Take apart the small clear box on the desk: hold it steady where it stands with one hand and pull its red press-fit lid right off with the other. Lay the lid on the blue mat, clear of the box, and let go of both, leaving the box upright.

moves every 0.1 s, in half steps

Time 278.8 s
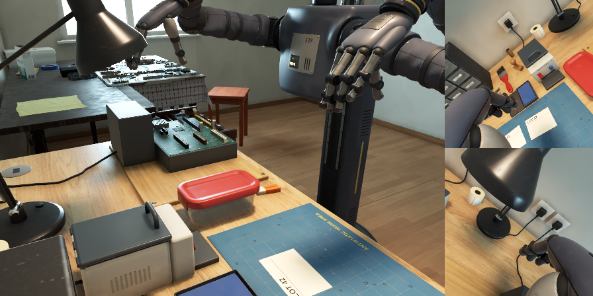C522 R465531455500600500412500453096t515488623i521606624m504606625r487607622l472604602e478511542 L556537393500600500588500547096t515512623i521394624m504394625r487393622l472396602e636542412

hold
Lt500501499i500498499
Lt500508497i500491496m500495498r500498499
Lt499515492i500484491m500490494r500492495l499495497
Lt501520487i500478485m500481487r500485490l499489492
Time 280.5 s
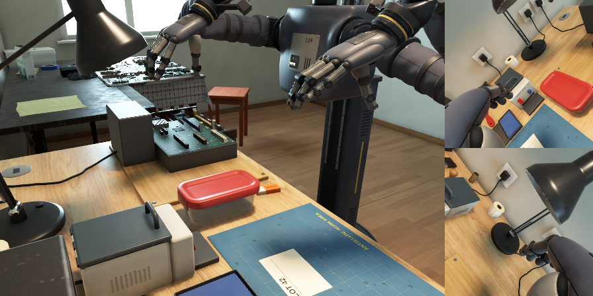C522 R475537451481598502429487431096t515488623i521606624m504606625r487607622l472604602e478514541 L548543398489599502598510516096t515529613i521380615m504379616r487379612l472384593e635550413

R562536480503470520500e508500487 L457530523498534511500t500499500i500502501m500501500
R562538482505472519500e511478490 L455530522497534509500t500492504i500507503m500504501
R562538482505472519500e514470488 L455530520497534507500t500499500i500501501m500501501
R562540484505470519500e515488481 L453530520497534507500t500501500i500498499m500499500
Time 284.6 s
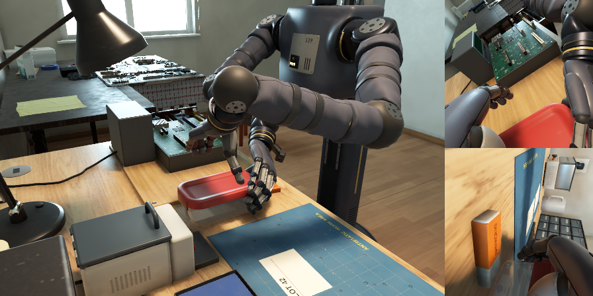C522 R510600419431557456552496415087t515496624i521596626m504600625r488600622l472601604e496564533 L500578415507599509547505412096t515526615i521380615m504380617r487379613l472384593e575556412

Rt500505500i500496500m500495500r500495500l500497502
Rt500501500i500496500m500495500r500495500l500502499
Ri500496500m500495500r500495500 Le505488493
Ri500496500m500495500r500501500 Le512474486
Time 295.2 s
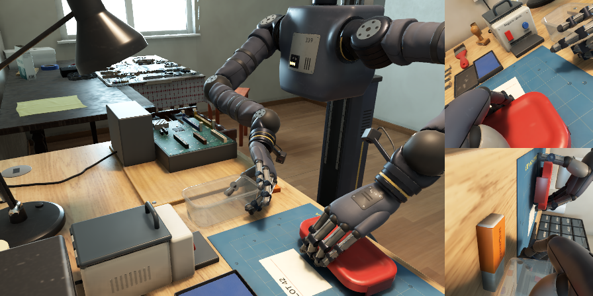C522 R510601419432558456551496414069t509507624i520590625m503591625r483642601l462624584e497565533 L551601381488598518593505536094t516508623i520393623m504404625r487401621l471396602e641520412

Rt502514500i500494500m500494500 Lt498490502i500507502m501505500r501503501l500501501
Rt500499500i500501500m500501500l500500499 Lt500501500i500500499m500499500r500499500l500499500
Rt500498500i500502500m500502500 Lt500501500i500499499m500498500r500498500l500499499
Rt501497500i500503500m500503500l499502498 Lt499502500i500498498m500497500r500497500l500498498
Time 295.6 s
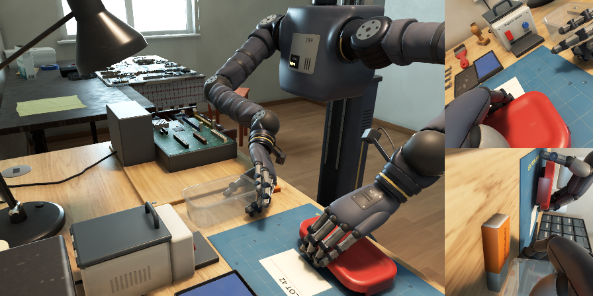C522 R510602419432559456551496414073t508504624i520592624m503593625r483642601l462622587e497566533 L551601381488598518593505536096t517513623i520391622m504402625r487399621l472394601e641520413

Rt501496499i500504500m500504500 L500504500t499502500i500496498m500496500r500496500l500497498
R500500500t504487498i501511500m500511500r502485512l504494507 Lt498508496i500488492m500483495r500487496l499489491
Rt505485498i501513499m501511500r504476517l507487513 Lt498510493i500489493m500480492r500487495l498484486
Rt505487499i501508500r503479514l507488512 Lt498509493i500494496m500481492l499488488
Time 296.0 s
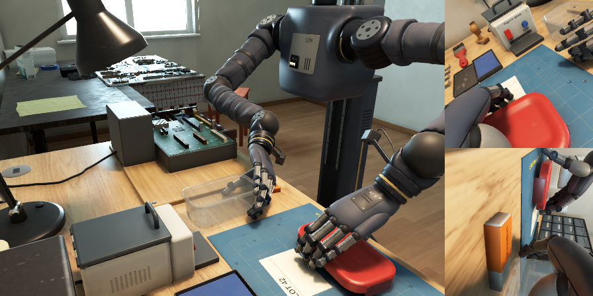C522 R510602419432559457551496414096t512491623i520604624m504604625r485624614l467615594e497566533 L551602381488598519593504536096t515523617i520381615m504384620r487386618l471382592e641520412

Ri501504499r503482509l506489509 Lt499503498i501501502m500495498l500496496
Rr501488505l504493505 Lt500499500i501505504m500502501l501502502
Rt501500500r501490504l503494504 Lt502497501m500505502l501504504
R500500500i500502499 L500500500m500503501l500505504
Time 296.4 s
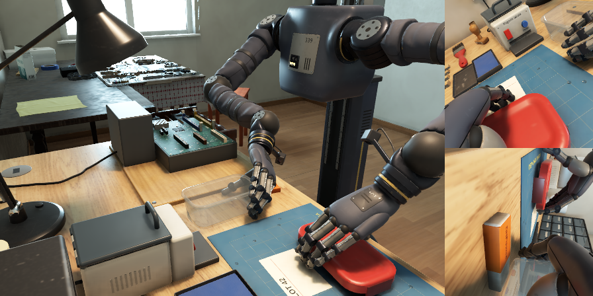C522 R510602419432559457551496414096t514487623i521603625m504606625r487609621l472606601e497566533 L551602381489598519593504536096t516523617i521385618m504384620r487384617l472384593e641520412

Rt501501500
Ri500504498
Rr500499500
hold
Ri500504499
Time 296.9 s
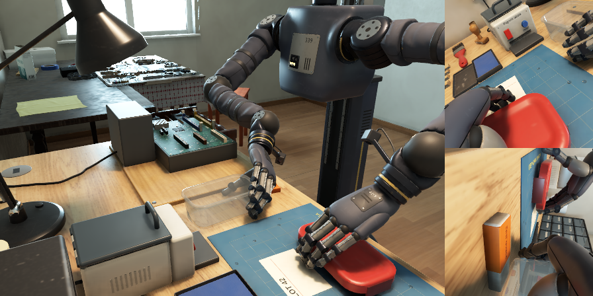C522 R510602419432559456551496414096t515488623i521602625m504606625r487607621l472605602e497566533 L551602381489598519593504536096t517522618i521385619m504384620r487384617l472387596e641520412

hold
hold
hold
hold
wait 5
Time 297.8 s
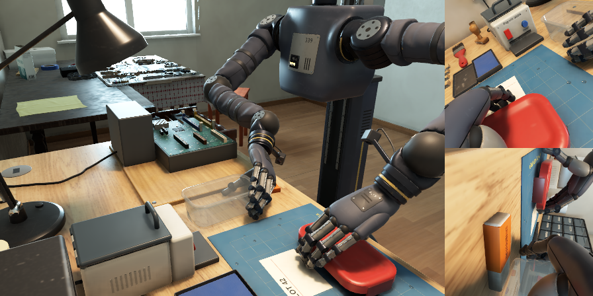C522 R510602419432559457551496414096t515488623i521606624m504606625r487607621l472605602e497566533 L551602381489598519593504536096t517522618i521385619m504384620r487384617l472387596e641520412

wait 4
R500496500 L500498500
R500492500498500502500 L500496500
R500490500
R500492502
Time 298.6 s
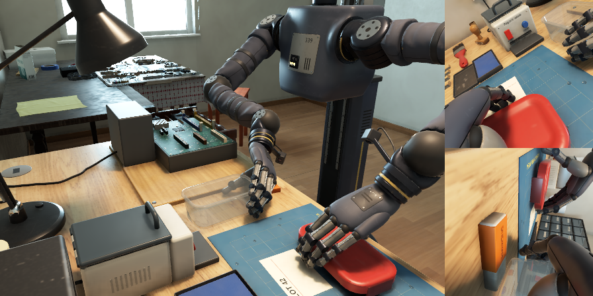C522 R510601419431558456551496414096t515488623i521606624m504606625r487607621l472605602e497565533 L551602381489598519593504536096t517522618i521385619m504384620r487384617l472387596e641520412

R500492502
R502490502498500502500 L500498500
R516490510 L500484500
R534488519 L500468500e511496506
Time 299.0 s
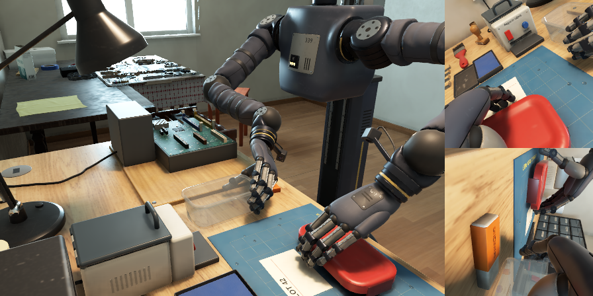C522 R512599420431557456551496414096t515488623i521606624m504606625r487607621l472605602e496565533 L551600380489598519593504536096t517522618i521385619m504384620r487384617l472387596e641519413

R549476526 L500450502
R556460533e497492496 L500436502
R555440536 L500426500
R544430533 L500420500
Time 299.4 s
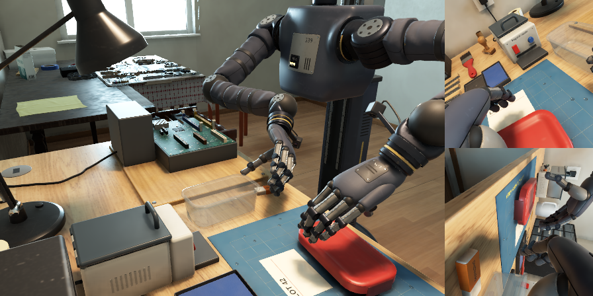C522 R523590427431557456551496414096t515488623i521606624m504606625r487607621l472605602e496564533 L551587381489598519593504536096t517522618i521385619m504384620r487384617l472387596e645516415

R531430527 L500428500
R517440519 L500444500
R508466511 L498468500
hold
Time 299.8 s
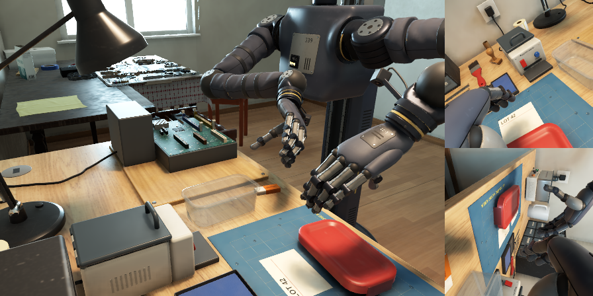C522 R528578432431557456552496414096t515488623i521606624m504606625r487607621l472605602e495561532 L551575381489598519593504536096t517522618i521385619m504384620r487384617l472387596e647514417

hold
hold
hold
hold
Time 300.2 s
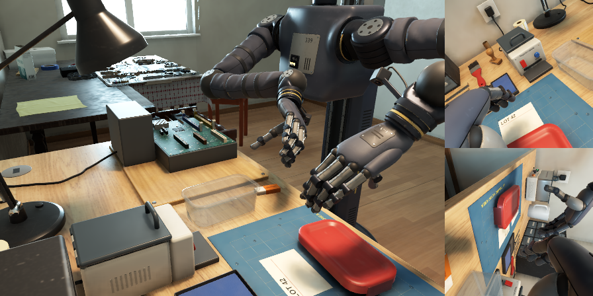C522 R528578431431557456551496414096t515488623i521606624m504606625r487607621l472605602e495561531 L551575381489598519593504536096t517522618i521385619m504384620r487384617l472387596e647514417

hold
hold
hold
hold
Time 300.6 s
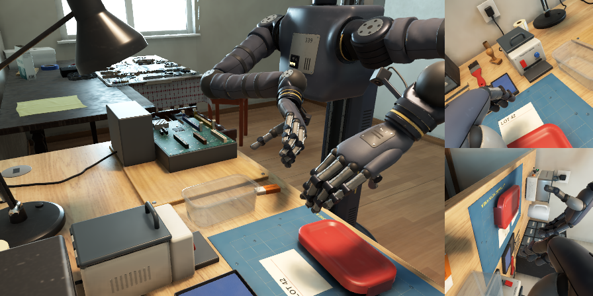C522 R528578431431557456551496414096t515488623i521606624m504606625r487607621l472605602e495561531 L551575381489598519593504536096t517522618i521385619m504384620r487384617l472387596e647514417

hold
hold
hold
hold
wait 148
done
